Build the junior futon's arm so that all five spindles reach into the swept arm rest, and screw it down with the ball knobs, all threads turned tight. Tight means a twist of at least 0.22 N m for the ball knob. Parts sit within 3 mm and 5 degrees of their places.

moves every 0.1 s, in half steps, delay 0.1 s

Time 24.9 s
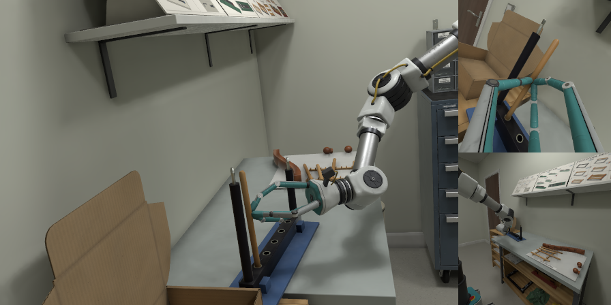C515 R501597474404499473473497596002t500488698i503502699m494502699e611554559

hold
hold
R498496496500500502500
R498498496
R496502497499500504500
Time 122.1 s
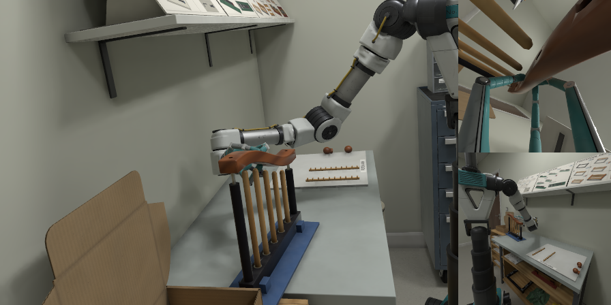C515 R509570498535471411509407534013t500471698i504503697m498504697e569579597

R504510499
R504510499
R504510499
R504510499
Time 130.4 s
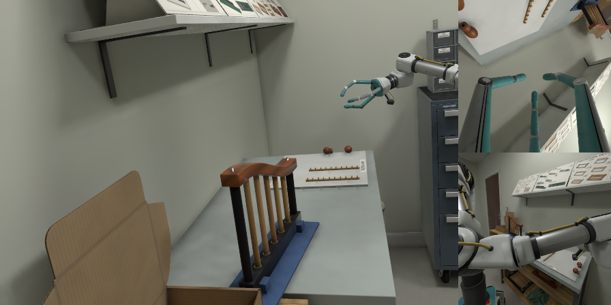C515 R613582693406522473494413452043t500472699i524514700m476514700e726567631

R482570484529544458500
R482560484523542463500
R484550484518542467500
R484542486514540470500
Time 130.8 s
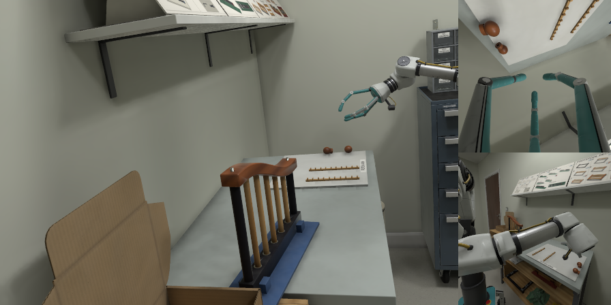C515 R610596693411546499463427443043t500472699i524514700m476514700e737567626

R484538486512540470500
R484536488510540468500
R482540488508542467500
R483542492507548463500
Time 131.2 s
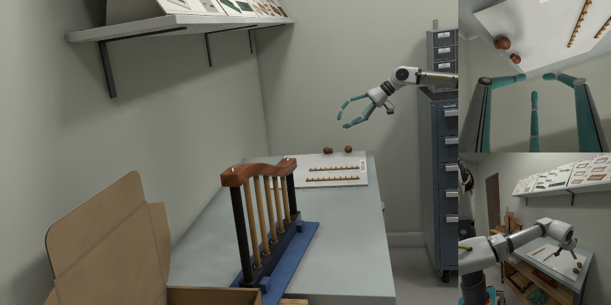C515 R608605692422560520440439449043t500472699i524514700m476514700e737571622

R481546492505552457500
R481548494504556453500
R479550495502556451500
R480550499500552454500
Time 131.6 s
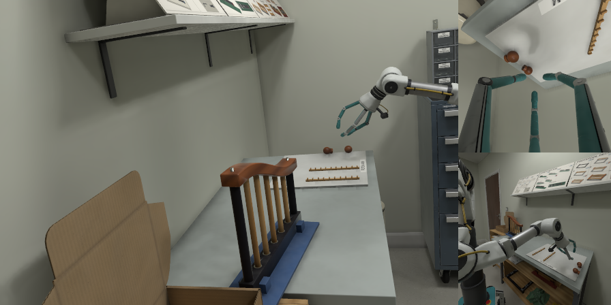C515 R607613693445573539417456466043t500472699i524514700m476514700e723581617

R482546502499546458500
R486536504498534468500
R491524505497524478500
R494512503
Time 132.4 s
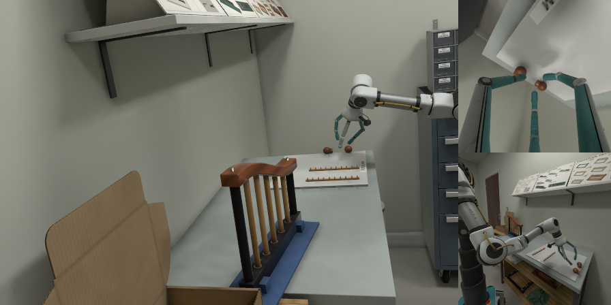C515 R606624694482585550402482495043t500472699i524514700m476514700e698584618

hold
hold
R502498500
hold
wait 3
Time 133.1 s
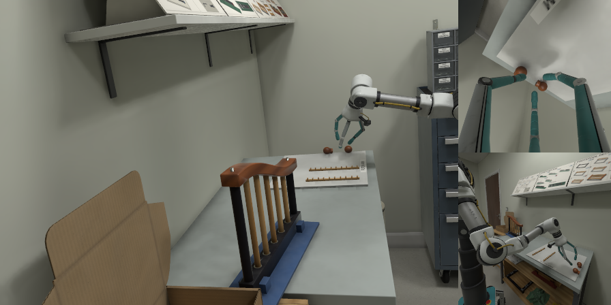C515 R606624695482585550402482495043t500472699i524514700m476514700e698584618

R504488499498496498500
R510480501495492495500
R523472507490482487500
R534474512487472479500
R540480515485466476500
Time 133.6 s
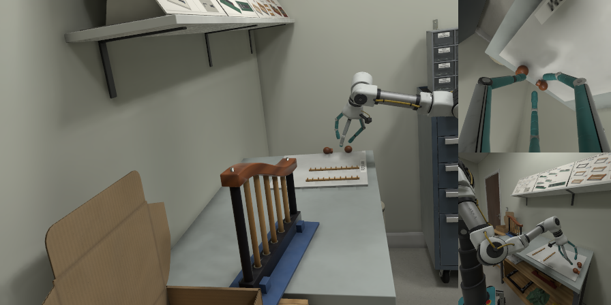C515 R608623695482586547402484492043t500472699i524514700m476514700e698583620

R542490517483464476500
R534502514488472481500
R522512511491482489500
R511512507
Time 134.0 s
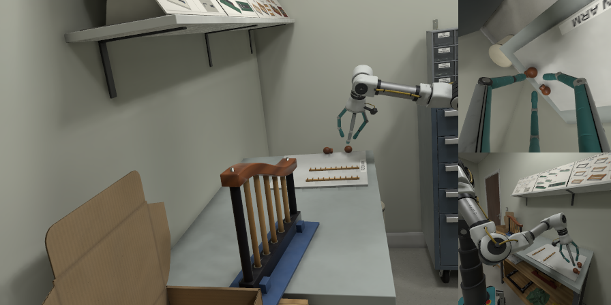C515 R614621697486592537403495475043t500472699i524514700m476514700e701577627

R504506501
hold
hold
R500502498
R498508502
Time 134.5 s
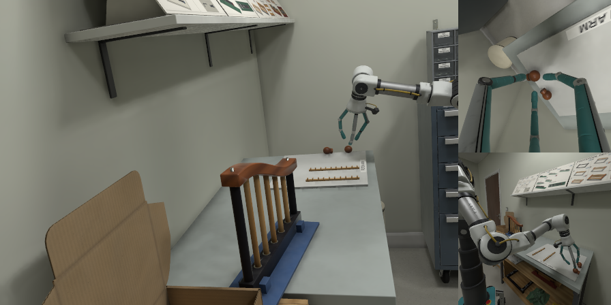C515 R615623698486593535404497472043t500472699i524514700m476514700e702576628

R497520506
R495528509500502500500
R496538513
R496540513
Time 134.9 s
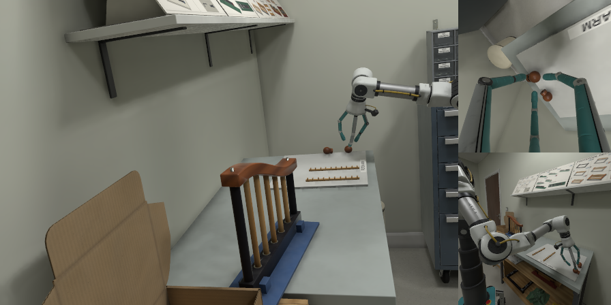C515 R615626699487593535404497472043t500472699i524514700m476514700e701576627

R496538513
R497532510
R497522506
R498512502
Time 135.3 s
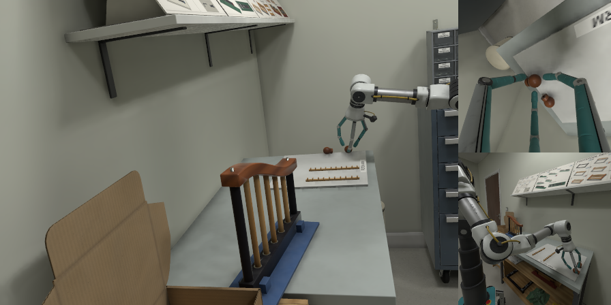C515 R614632702487593535404497473043t500472699i524514700m476514700e700577627

hold
R500500498
hold
Rt500505500i495497500m505497500
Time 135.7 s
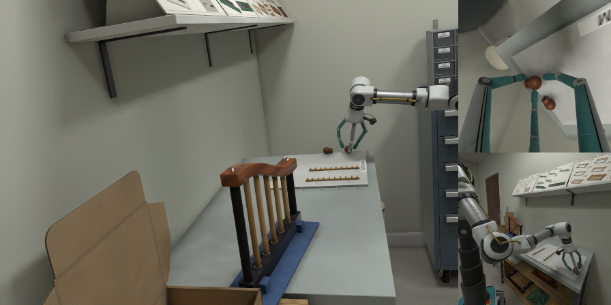C515 R614634702487593535404497473043t500472699i524514700m476514700e699577627

hold
Rt500505500i495497500m505497500
Rt500505500i495497500m505497500
Rt500505500i495497500m505497500
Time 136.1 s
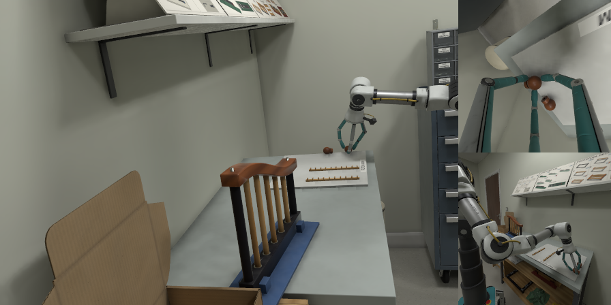C515 R614634702487593535404497473032t500477699i519511700m481511700e699577627

Rt500501500i499500499m501500499
Rt500504498i493496497m507497497
Rt500508497i488493495m512493495
Rt500511497i484491495m515491495
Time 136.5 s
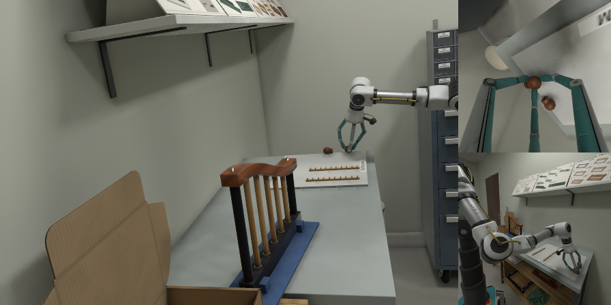C515 R614634702487593535404497473028t500479699i518510700m482510699e699577627

hold
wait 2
Rt500510497
hold
hold
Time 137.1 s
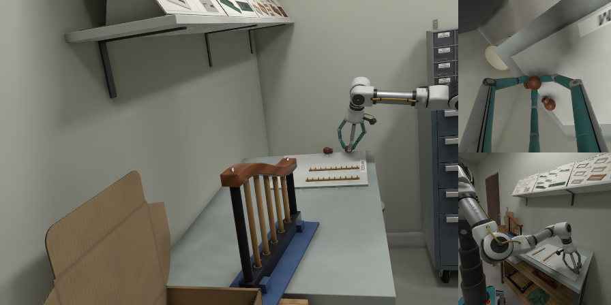C515 R614634702487593535404497473026t500480699i517510700m483509699e699577627

hold
R502494498
R502490498
R502482498
R500476498496504502500
R502474498487510512500
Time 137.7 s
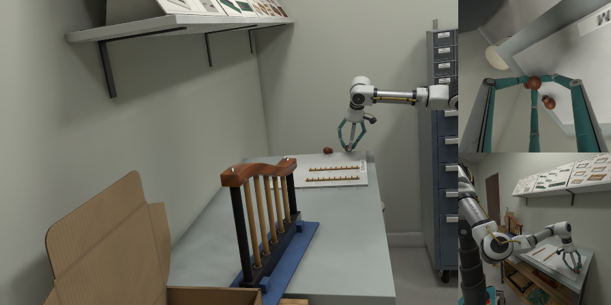C515 R614633702487593535404497473026t500480699i517510700m483509699e699577627

R502476498476518521500
R504482498464524531500
R506488497454530538500
R508492497449534543500
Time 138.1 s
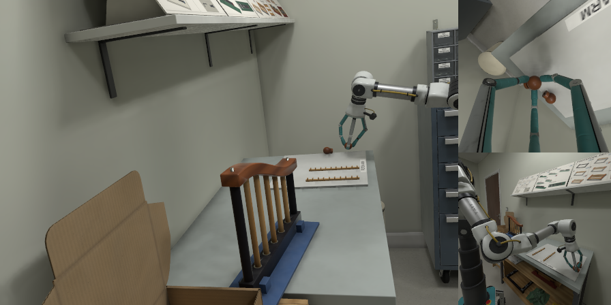C515 R614630702479595524403483483026t500480699i517510700m483509699e699577627

R509494495445536545500e497508492
R509496493446538547500e496510488
R509498493446538547500
R507498493446538547500m515493495
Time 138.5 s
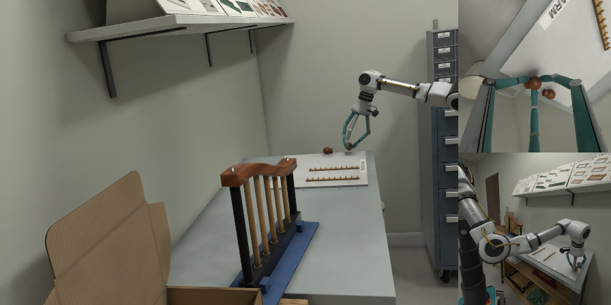C515 R614630700459591502410459511026t500480699i517510700m483509699e699578626

R509500493446538547500
R509502491445538545500
R509504489445536545500
R509504489447536545500
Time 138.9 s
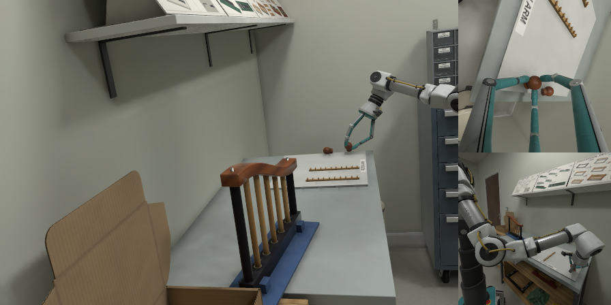C515 R613630698436576488427446543026t500481699i517510700m483510699e700580624

R506504487449534545500
R507508489456530538500
R505514489466524531500
R503520492
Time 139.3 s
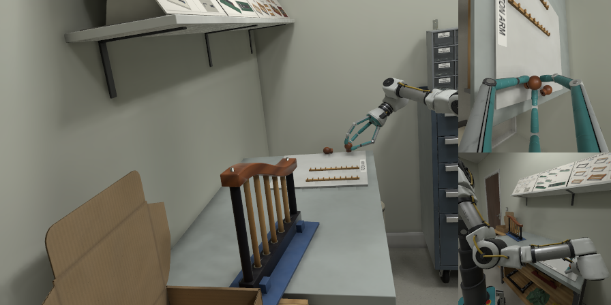C515 R613630696419556483450448569026t500481699i517510700m483510699e699582620

R501524494489508509500
R499518494
R499510496t500507498i488494496m511494497
Rt500502499i496498499m504498499
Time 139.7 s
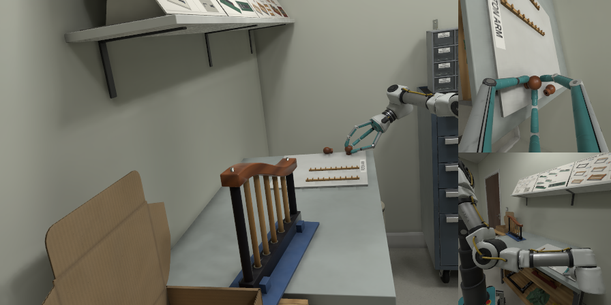C515 R613633696415549483457450575026t500481699i517510700m483510699e699584618

Rt500499500i501500500m499500500
Rt500499500i501500500m499501500
Rt500498500i501501500m499501500
Rt500498500i502501500m498501500
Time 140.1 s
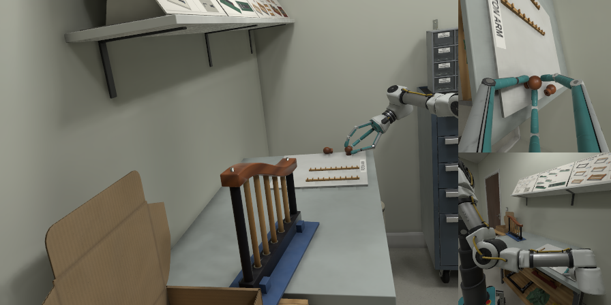C515 R613633696415549484457450575030t500479699i519511700m481511700e698584618

Rt500494500i506503499m495503499
Rm495503500
Ri503502500
hold
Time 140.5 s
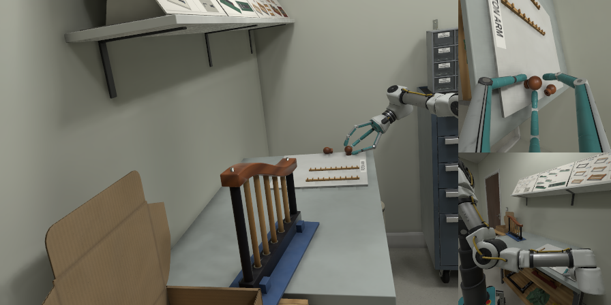C515 R613633696415549484457450575042t500473699i524514699m477514699e698584618

Rt500499501
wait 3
R499496496501500494500
R498494496504500485500
R496490497506500471500
R491486495509500457500
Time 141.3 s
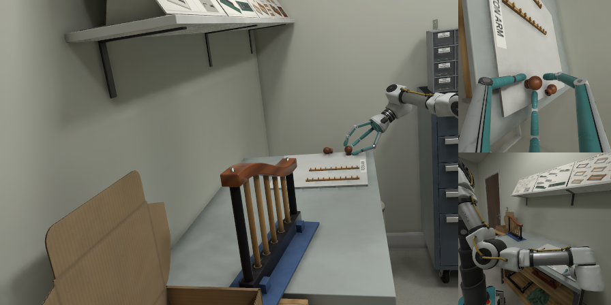C515 R613633696417553484455451574043t500472700i524514700m476514699e699584618

R489484495511500444500
R487482494512500436500
R485482494513500432500
R485484494513500432500
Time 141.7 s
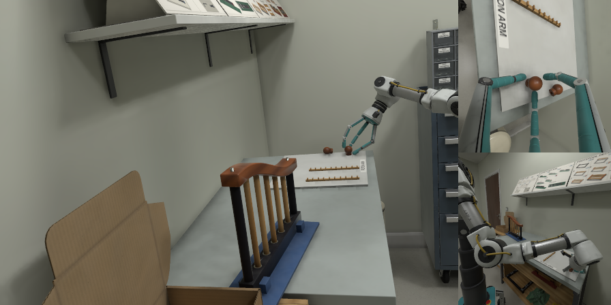C515 R613633696436576487441462572043t500472700i524514700m476514699e698583620

R485486494512500436500
R487488496511500444500
R490490497509500457500
R494492497506502469500
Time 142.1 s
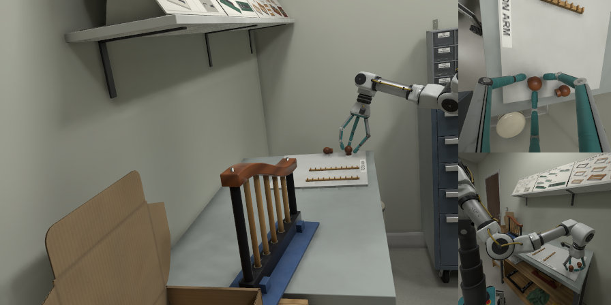C515 R612633696465593493431479570043t500472700i524514700m476514699e691578625

hold
R499494496503500492500
hold
hold
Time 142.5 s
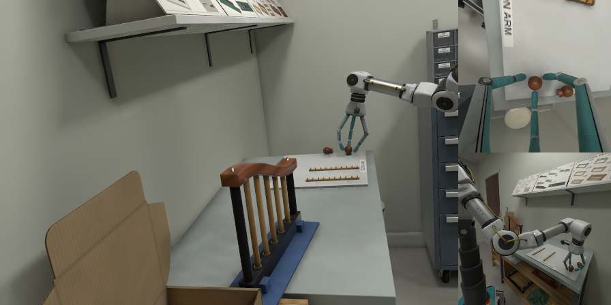C515 R612633696475597495430485570043t500472700i524514700m476514699e687576627

hold
R500498500t500503500i497498500m502499500
Rt500506500i495497500m504497500
R498498500t500506500m504497500
Rt500506500i495497500m504498500
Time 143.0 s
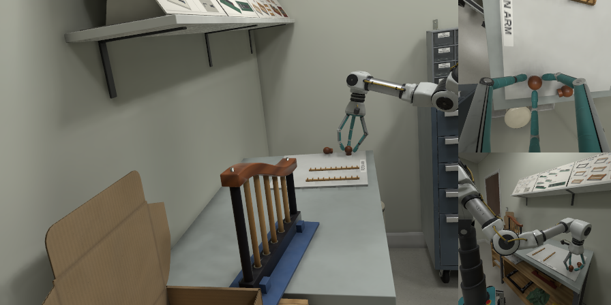C515 R612633696475597495430485569037t500475700i522512700m478513699e687576627

Rt500506500i495497500m504498500
Rt500501500i499500500m504498500
Rt500504498i495497498m505497498
Rt500508497i489494496m509494497
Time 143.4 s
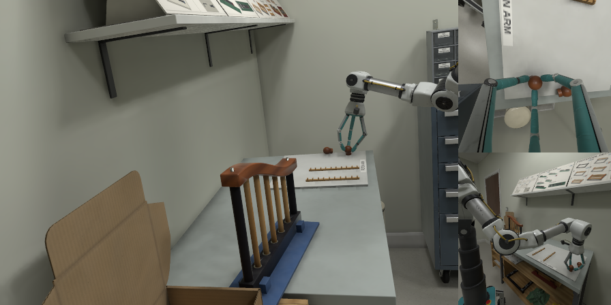C515 R612633696475597495430485569030t500480700i519511700m481511700e687576627

Rt500509497i489493496m510494496
hold
Rt500507498
hold
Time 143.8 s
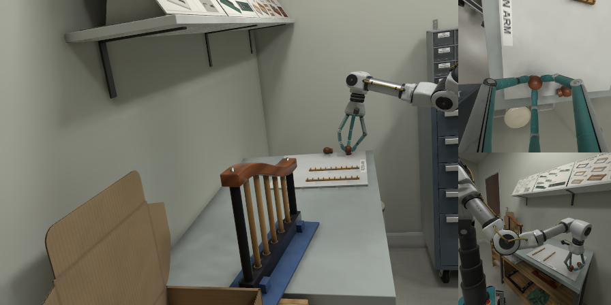C515 R612633696475597495430485569028t500481699i518511699m482510699e687576627

Rt500508498i489493496m510495497
R501492496i488493496
R497482494500500502500m511494497
R491470493499496508500
R488454485500490518500m511494496
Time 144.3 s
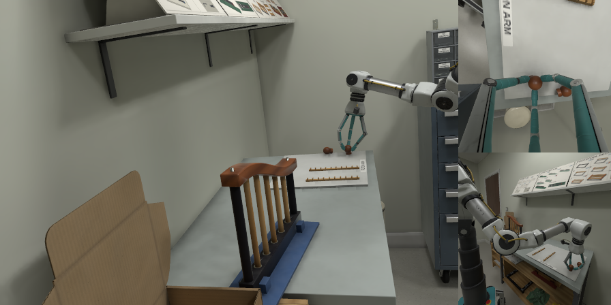C515 R612632696474597495430485569028t500481699i518511699m482511699e687576627

R492438473500482532500t500509498i487492496e532518484
R506426455502476546500m512493496
R529416440501470556500i486492495m513493496
R548410431502468562500t500510497i485491495
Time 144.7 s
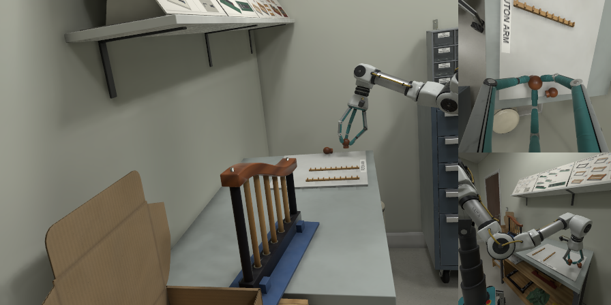C515 R610622691458591493427472563027t500481699i518510699m482510699e691578625

R559404428504466562500
R561398424504466562500m514493495
R558392420506464560500
R554384417505464558500e578512460
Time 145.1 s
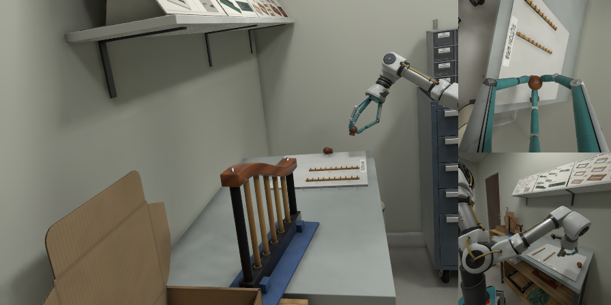C515 R617606680433573484431447549027t500481699i518510699m482511699e706585616

R548378415507466556500e568508467
R543372414507468554500e578496478
R539368414506470550500e568494481
R537366415508470545500
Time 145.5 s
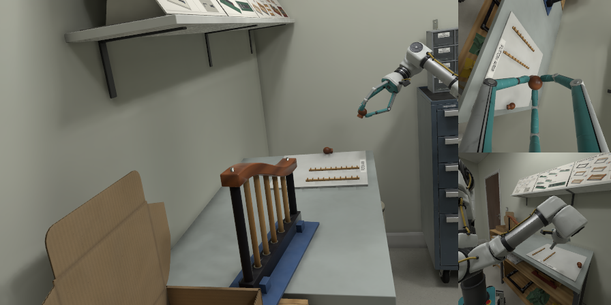C515 R623586667418551474443426535027t500481699i518510699m482511699e717587610

R534362415507472541500
R530366420507476535500e534490498
R525374428506482528500e543480507
R521394443505486520500e540478513
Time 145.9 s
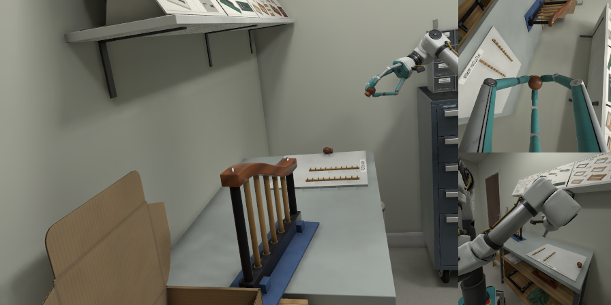C515 R628564653413534464456414525027t500481699i518510699m482511699e724586607

R515420460
R509450473501494508500
R504472485
hold
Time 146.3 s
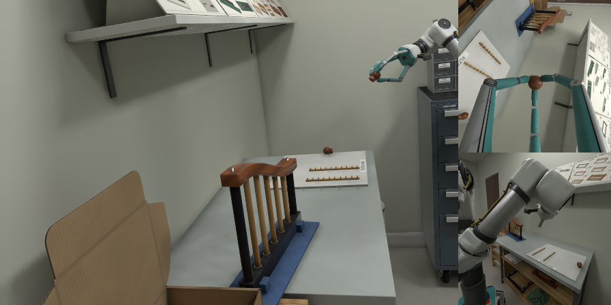C515 R631552647413529461460411521027t500481699i518510699m482511699e729584609

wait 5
R499498496
hold
hold
B499501502
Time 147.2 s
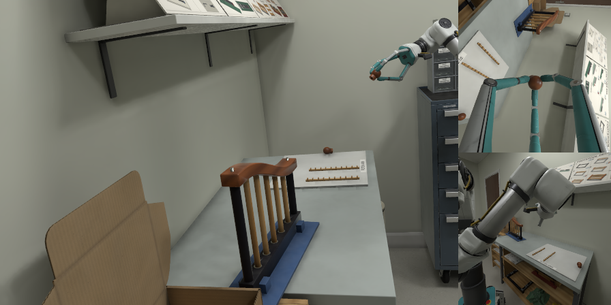C515 R631551647413528460461410521027t500481699i518510699m482511699e729584609

B496505509
R499498496 B493512519
B488518531
B484524542
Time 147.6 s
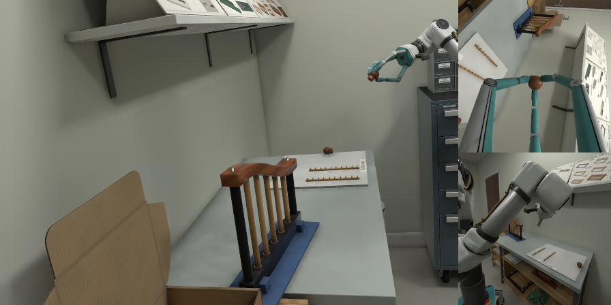C515 R627551643414528457461410520027t500481699i518510699m482511699e727584608

B480529552
B477534560
B473538567
B470541574
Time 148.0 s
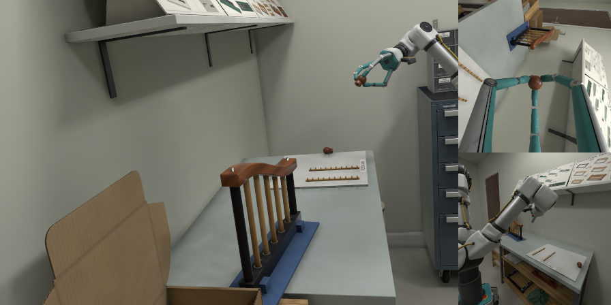C515 R607551618422528444458410514027t500481699i518510699m482511699e713584601

B468543579
B467544583
B466546584
B465547585
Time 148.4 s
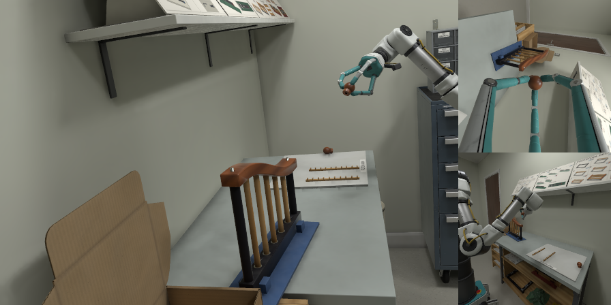C515 R587551579437528428456410504027t500481699i518510699m482511699e695584587

B466546584
B467545582
B469543578
B471540573
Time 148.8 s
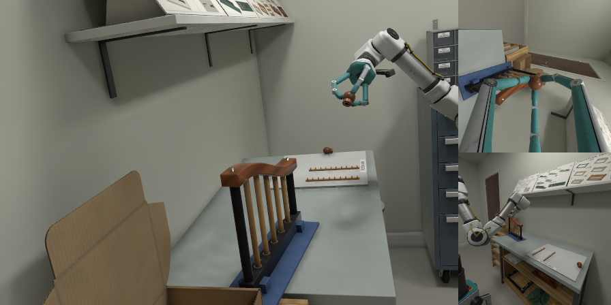C515 R575551534455528415456410493027t500481699i518510699m482511699e678584567

B473536566
B477532558
B481527549
B485522540
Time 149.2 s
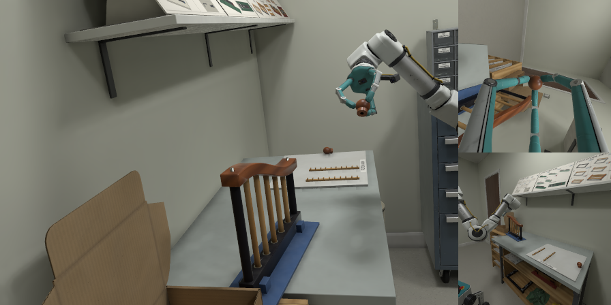C515 R574551499471528409458410485027t500481699i518510699m482511699e669584549

B489516529
B493510518
hold
hold
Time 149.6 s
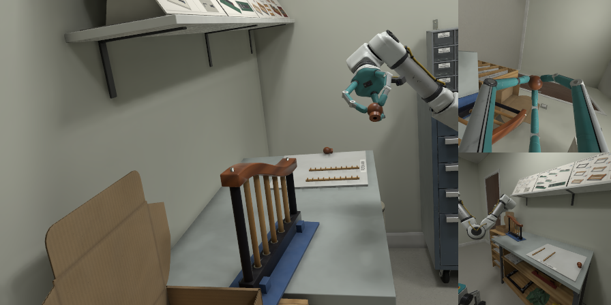C515 R575551485478528407459410482027t500481699i518510699m482511699e666584540

Ri484492494m513492495
hold
hold
hold
